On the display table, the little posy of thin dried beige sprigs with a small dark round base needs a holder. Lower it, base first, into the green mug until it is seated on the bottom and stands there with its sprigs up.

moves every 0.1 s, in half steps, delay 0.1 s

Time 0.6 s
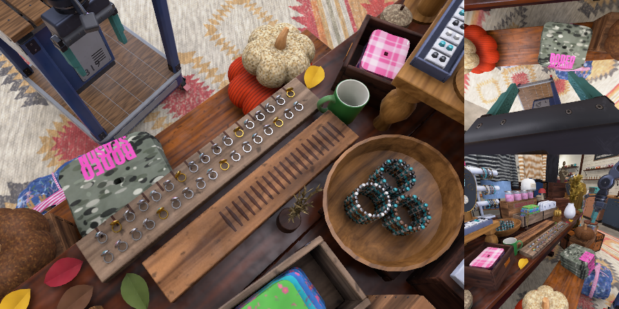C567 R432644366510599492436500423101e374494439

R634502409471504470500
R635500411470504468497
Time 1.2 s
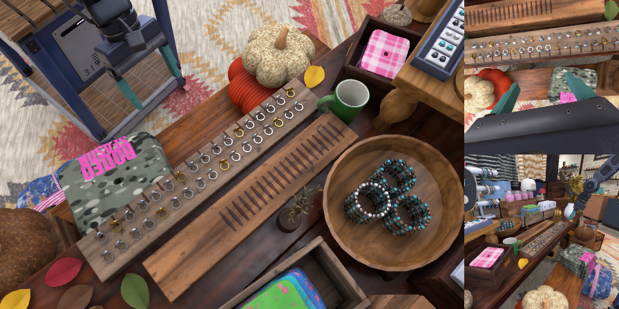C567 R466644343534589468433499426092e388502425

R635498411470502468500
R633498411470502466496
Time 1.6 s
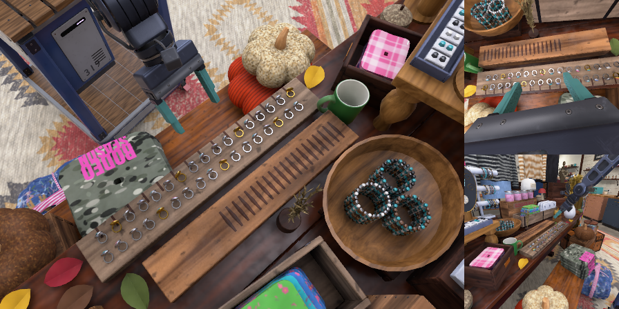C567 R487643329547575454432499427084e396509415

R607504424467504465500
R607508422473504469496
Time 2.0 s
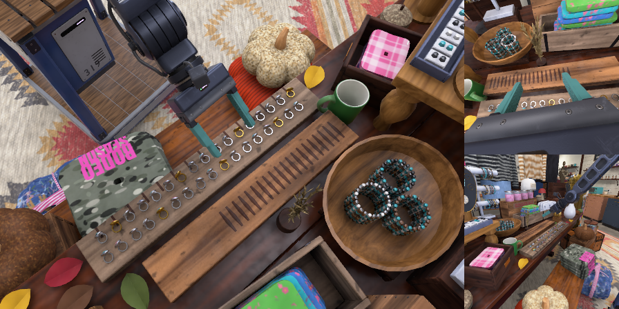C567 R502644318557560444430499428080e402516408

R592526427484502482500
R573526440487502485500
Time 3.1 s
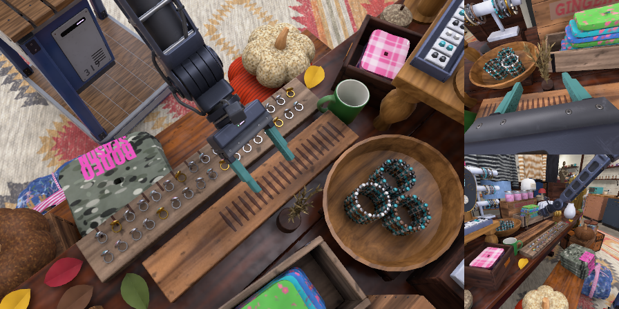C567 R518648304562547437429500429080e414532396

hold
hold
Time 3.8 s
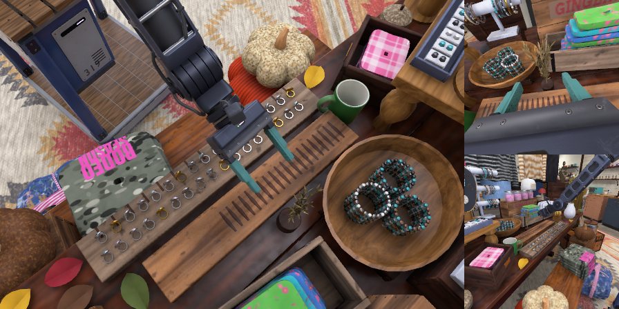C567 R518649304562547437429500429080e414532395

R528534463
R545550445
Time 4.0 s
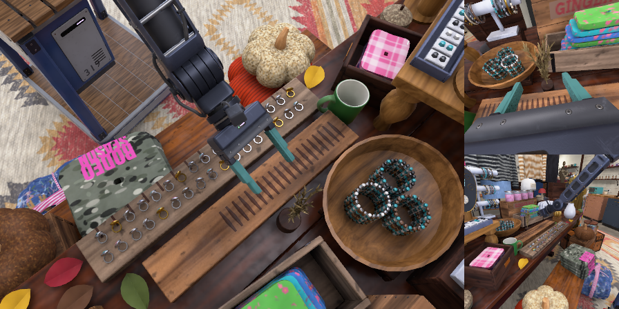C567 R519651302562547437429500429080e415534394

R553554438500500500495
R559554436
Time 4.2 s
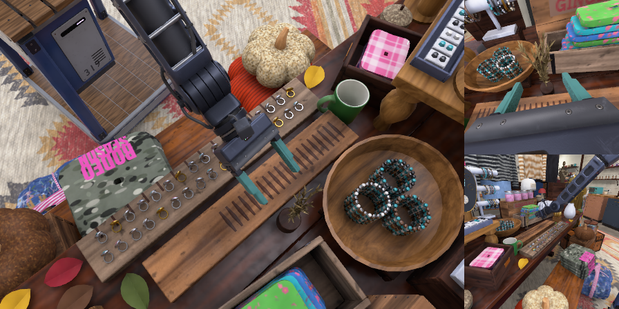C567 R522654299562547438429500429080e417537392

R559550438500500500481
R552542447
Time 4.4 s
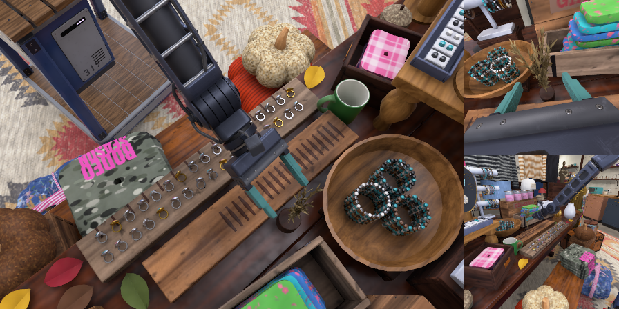C567 R527658294562547438429500429080e420543389

R541532459
R525522475
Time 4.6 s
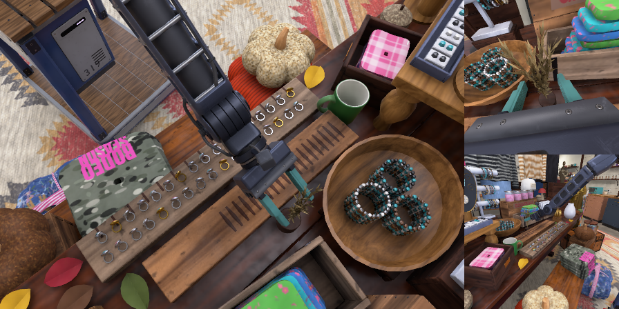C567 R532662288562547438429500429061e425551385

hold
hold
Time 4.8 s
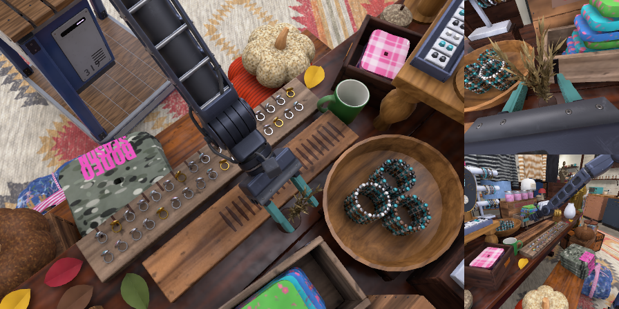C567 R533663287562547438429500429061e426553384

R502502499500500500472
hold
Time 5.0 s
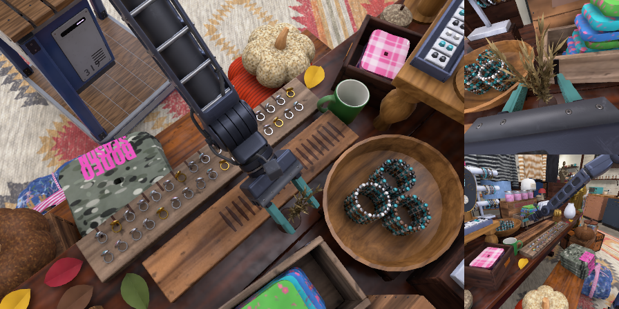C567 R534663287562547438429500429040e426553384

hold
hold
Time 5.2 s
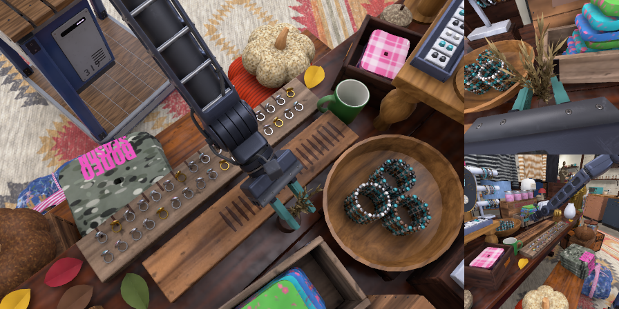C567 R534663287562547438429500429036e426553384

hold
R500502500500500500496
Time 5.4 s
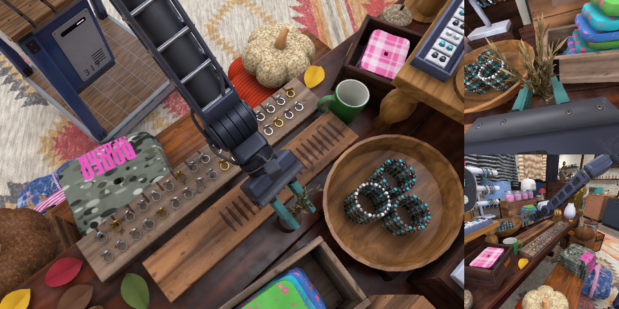C567 R534663287562547438429500429036e426553384

hold
hold
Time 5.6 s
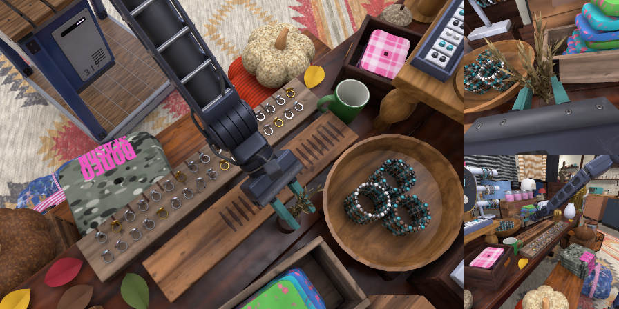C567 R534663287562547438429500429036e426553384

R497468503500500500505
R496434506
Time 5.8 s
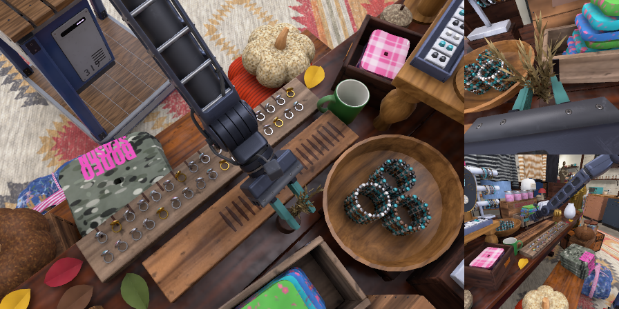C567 R534663287562547438429500429035e426553385

R492394509
R491376511
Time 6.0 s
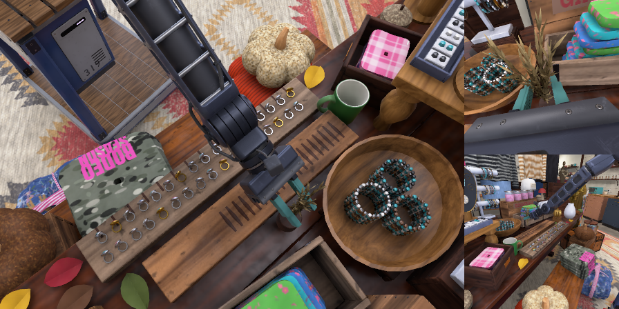C567 R533657287562547438429500429035e425551386

R494364519
R501368534
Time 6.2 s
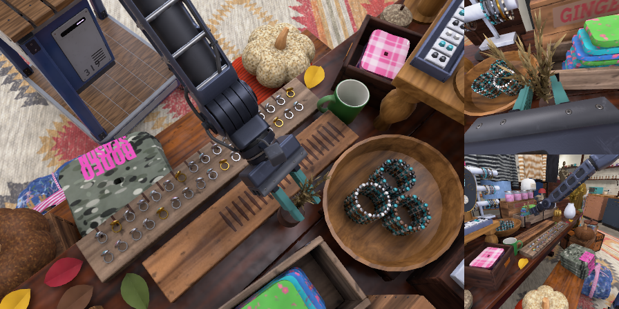C567 R532644289562547438429500429034e422541391

R519390563500496500500
R537418593500492500500
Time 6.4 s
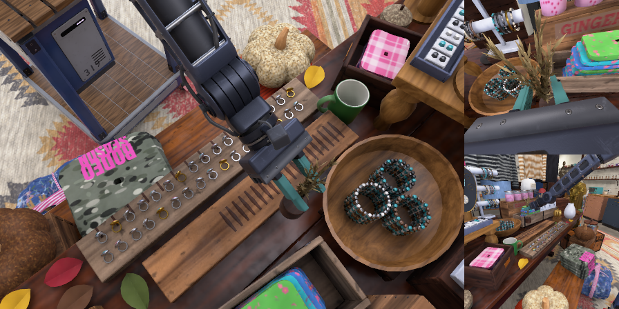C567 R533637291562547438429500429034e421538394

R551454616500488500500
R560482628500486500500
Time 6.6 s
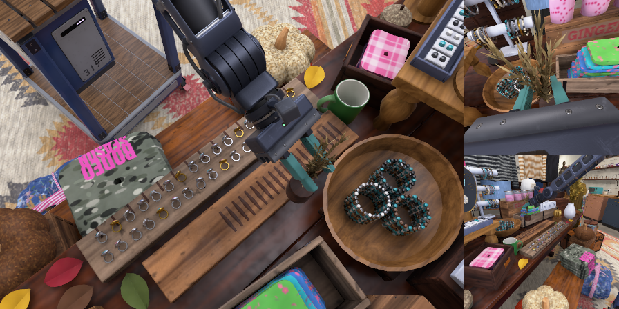C567 R536630298564547439431500428034e420533400

R565498632500486500500
R569506635500486500500
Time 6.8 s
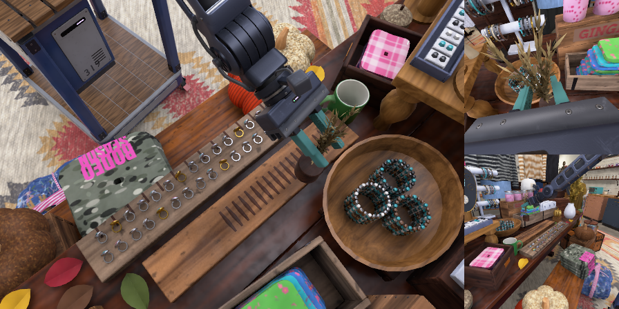C567 R541629309566547442434500425034e421530405

R569508635500486500500e526482559
R566510634500486500500e527486556
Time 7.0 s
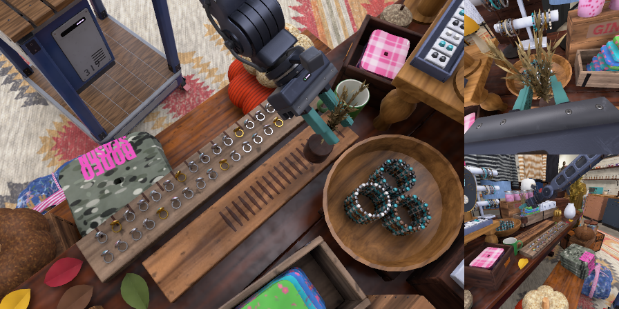C567 R546629319568547444437500423034e424528410

R566510634500488500500e527488556
R566510634500488500500e529490560
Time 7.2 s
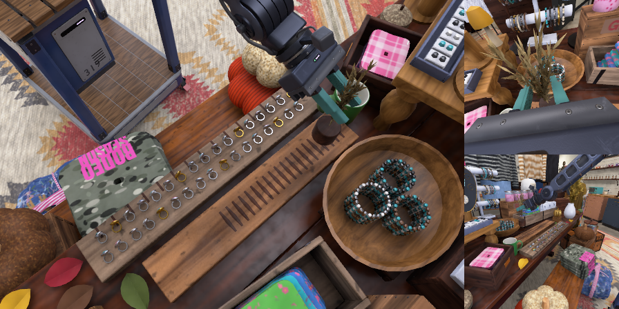C567 R551630330570547447440500420034e426527414

R563508626500488500500
R558508616500488500500
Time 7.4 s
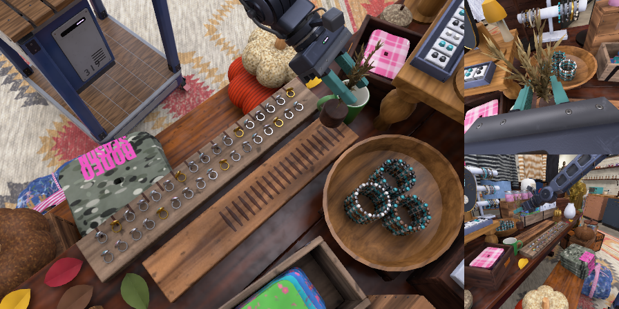C567 R558631343572547450443500418034e430526421

R546506594500490500500
R534506571500492500500
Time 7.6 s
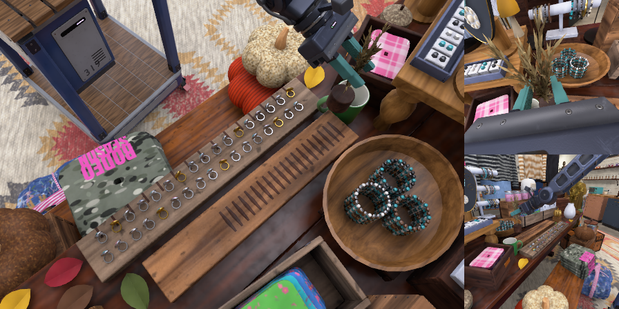C567 R561631349574547451445500417034e431526423

R521504544
R513502525
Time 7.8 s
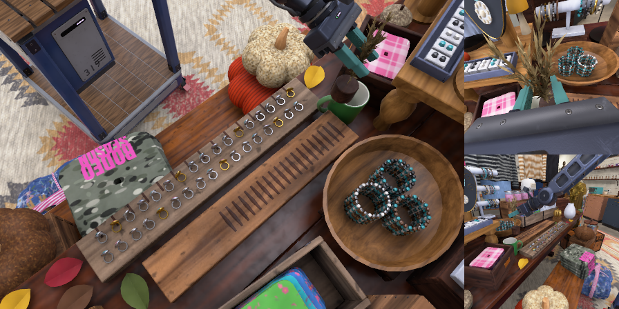C567 R564631355575547453447500415034e433526426

hold
hold
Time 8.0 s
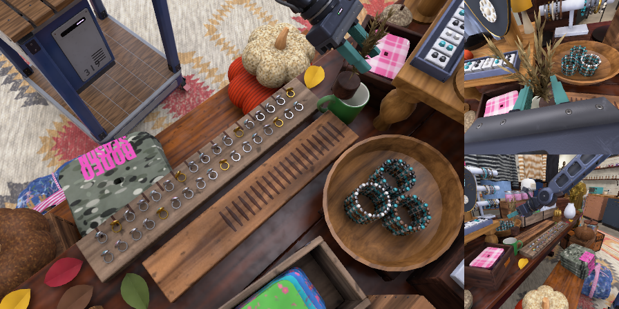C567 R565631357575547453447500415034e433526427

hold
R500502500
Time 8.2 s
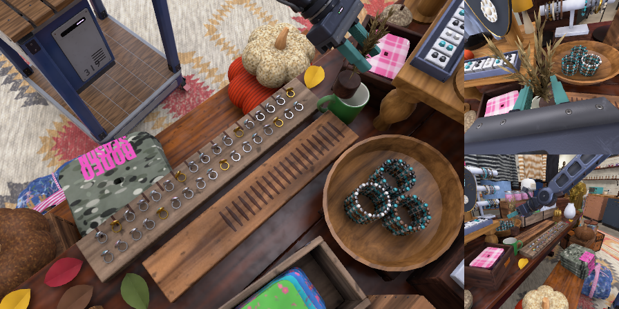C567 R565631357575547453447500415034e433526427

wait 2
R517504507
R534510514
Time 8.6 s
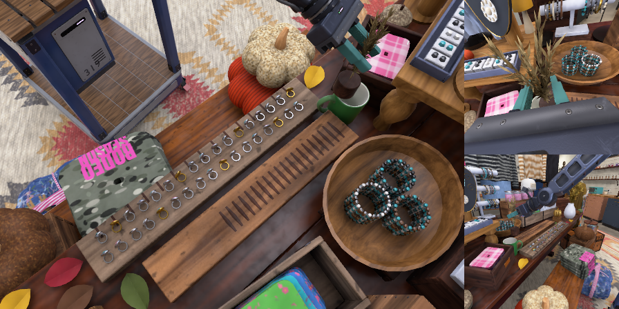C567 R565631357575547453447500415034e433526427

R549522520
R551536521
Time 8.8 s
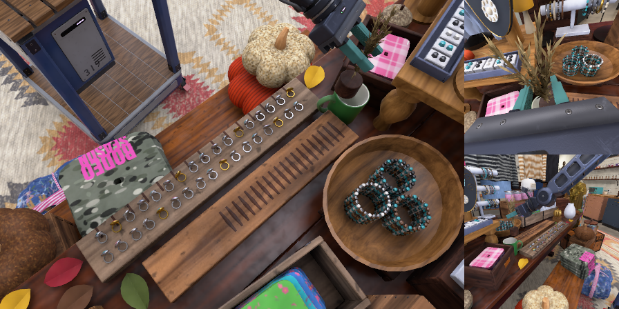C567 R567632357575547453447500415034e435527428

R539554514
R523570511
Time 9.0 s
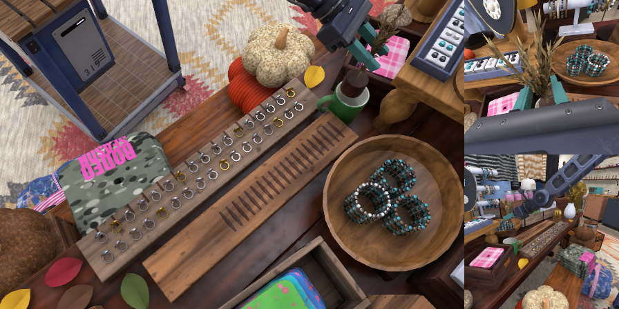C567 R571634359575547453447500415034e438530429

R509580503
R503584501
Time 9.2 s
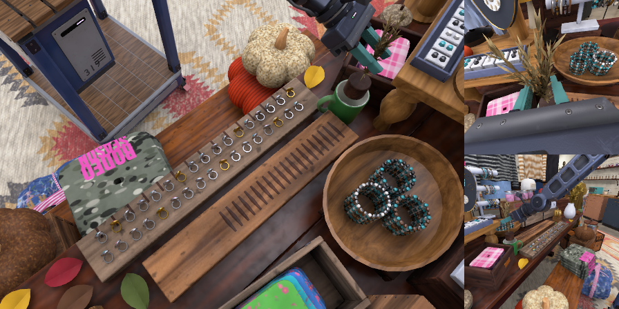C567 R574640360575547453447500415034e443535428

R500584500
R500582500
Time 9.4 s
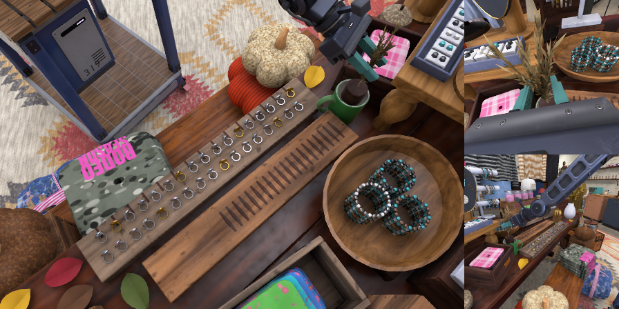C567 R574645360575547453447500415034e444536427

R500576500
R500566500
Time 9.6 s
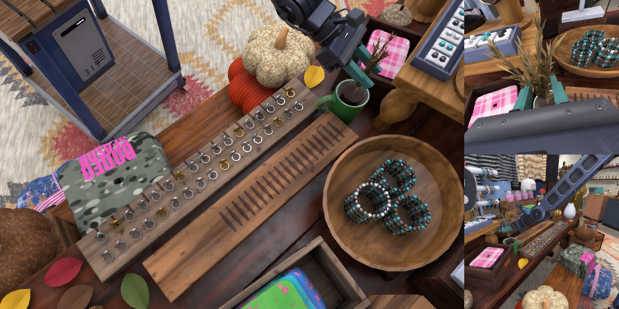C567 R574653360575547453447500415034e447541424

R501552502
R501538502
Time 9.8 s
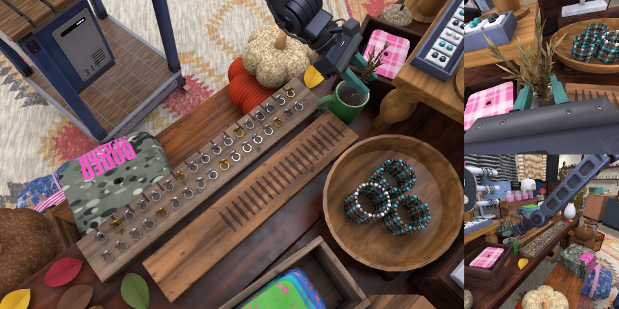C567 R574657360575547453447500415034e448543424

R501524502
hold
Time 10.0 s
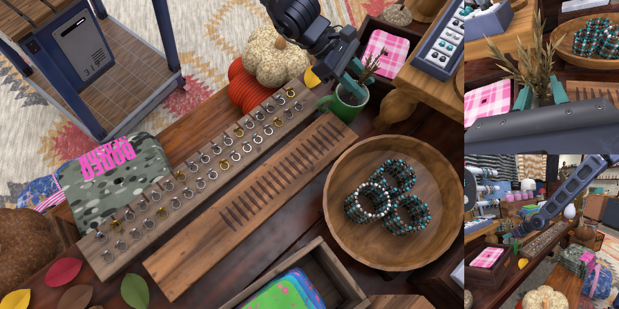C567 R574660360575547453447500415034e449545423

hold
hold
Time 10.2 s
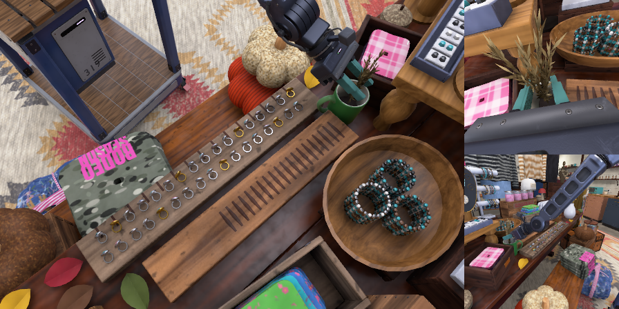C567 R574662360575547453447500415034e449546422

hold
R498504501
R500506500
R500508500
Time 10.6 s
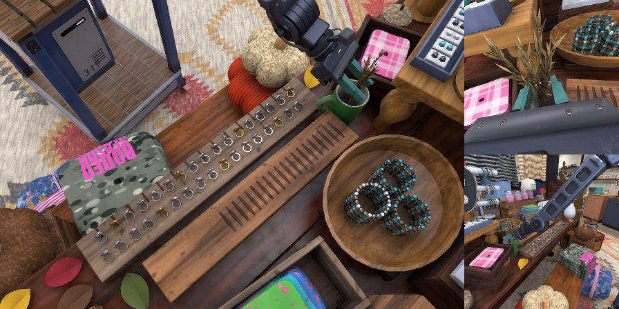C567 R574662360575547453447500415034e449546422

R500508500
R500506500500500500505
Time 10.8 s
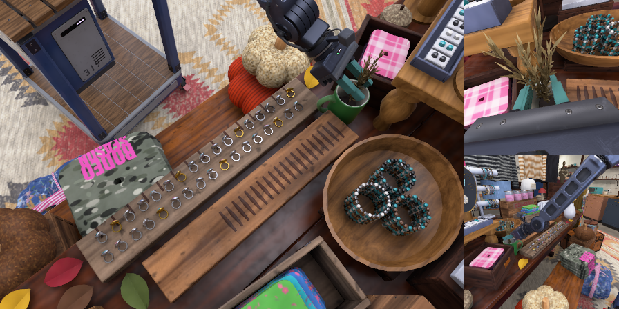C567 R574662360575547453447500415034e450546422

hold
hold
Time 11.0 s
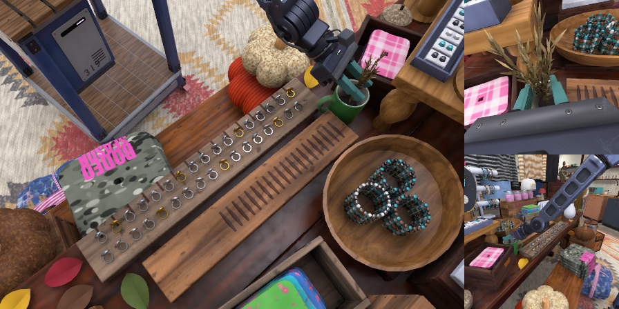C567 R574662360575547453447500415033e450546422

hold
R500502500500500500505
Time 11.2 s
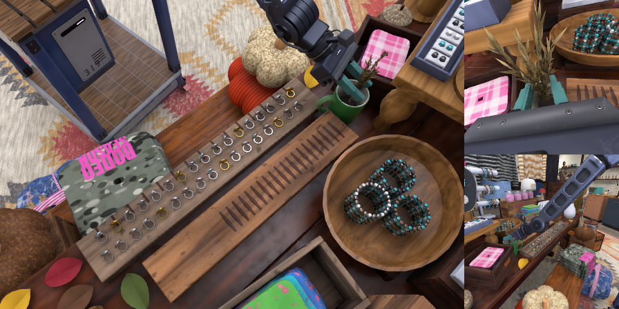C567 R574663360575547453447500415032e450546422

hold
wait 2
R499502498500500500536
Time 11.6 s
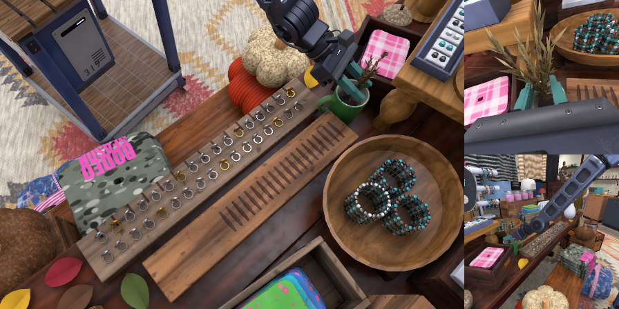C567 R574663360575547453447500415032e450546422

hold
hold
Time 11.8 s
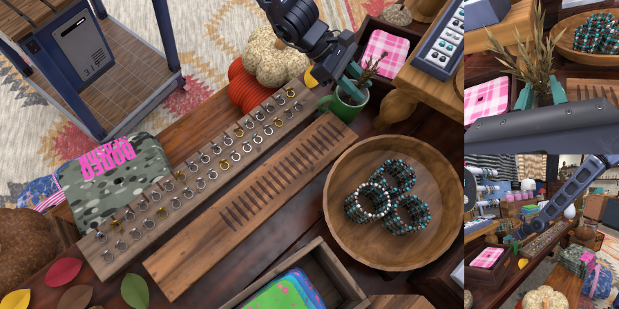C567 R574663360575547453447500415032e450546422

R500502500
hold
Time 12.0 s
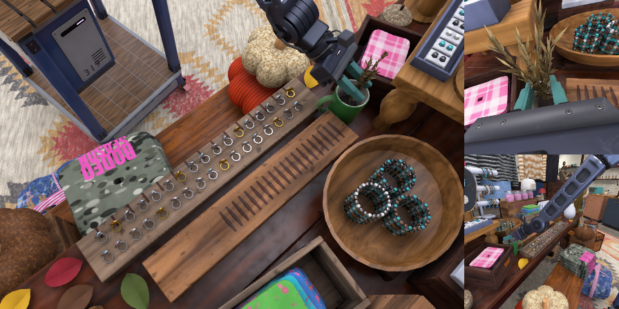C567 R574663360575547453447500415045e450546422

hold
hold
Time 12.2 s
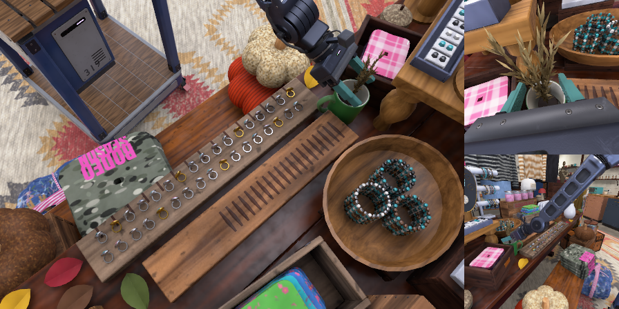C567 R574663360575547453447500415068e450546422

hold
R489496506500500500511
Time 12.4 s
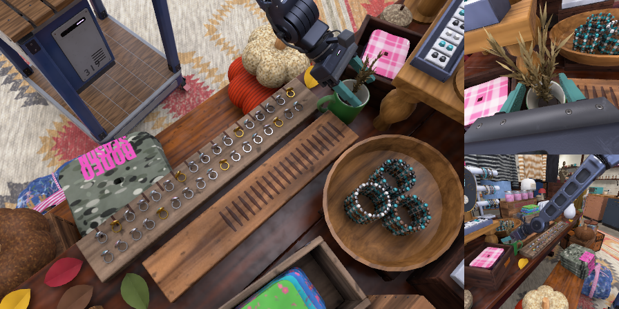C567 R574663360575547453447500415068e450546422

R474486517
R451470531
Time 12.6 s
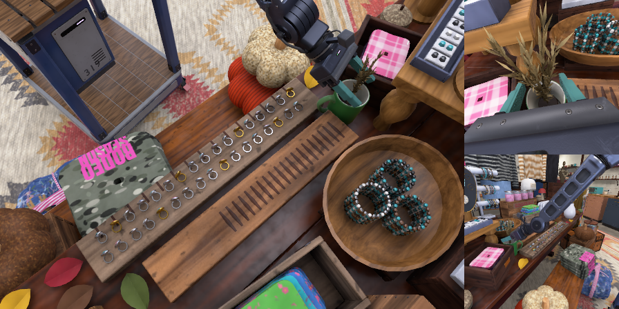C567 R574663360575547453447500415068e450546422

R431456544
R414448552
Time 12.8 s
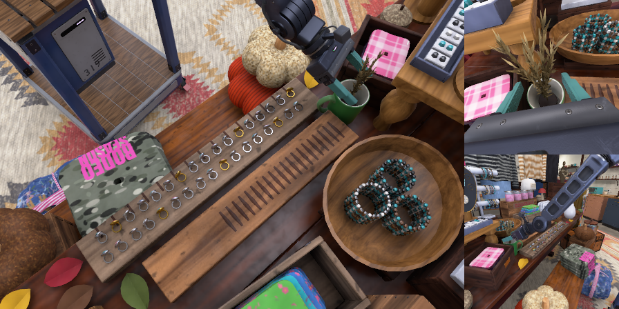C567 R571661362575547453447500415079e448543423

R405444557
R411448555
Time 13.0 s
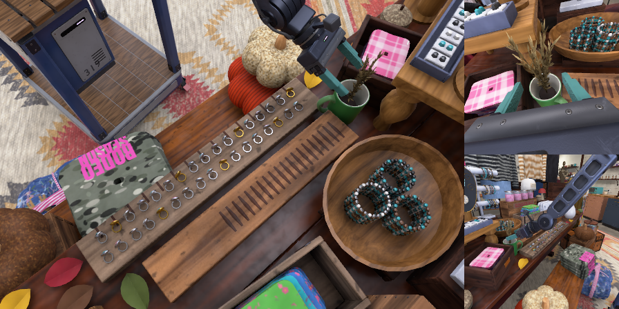C567 R563655367575547453447500415079e441533427

R422454549
R443466536
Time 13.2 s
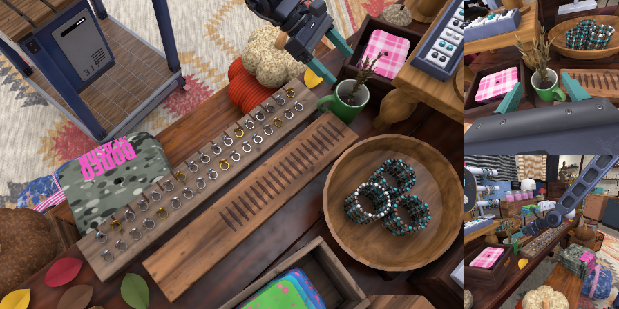C567 R557652371575547453447500415079e438530428

R465480520
hold
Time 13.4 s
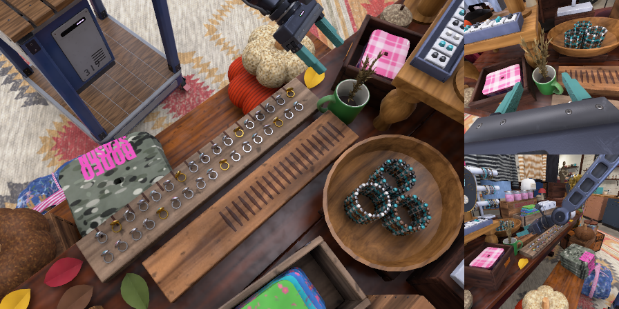C567 R551648375575547453447500415079e433524431

R495500504
hold
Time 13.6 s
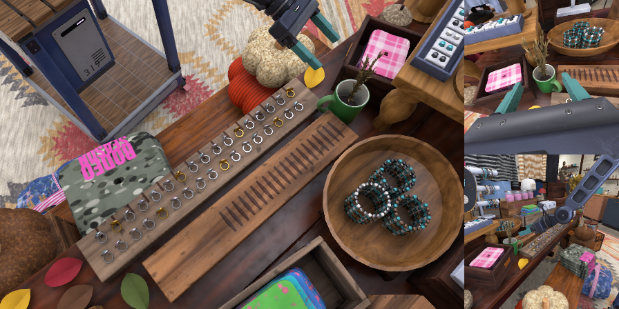C567 R550648375575547453447500415079e432524431

hold
hold
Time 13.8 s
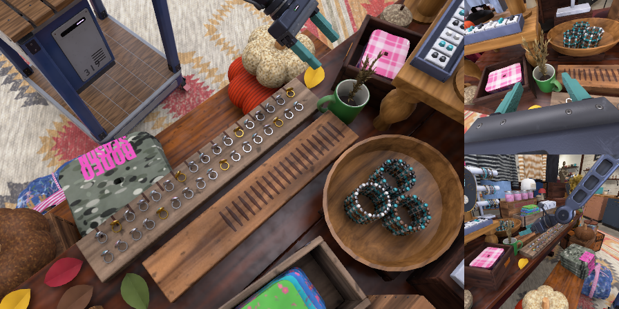C567 R550647375575547453447500415079e432524431

hold
hold
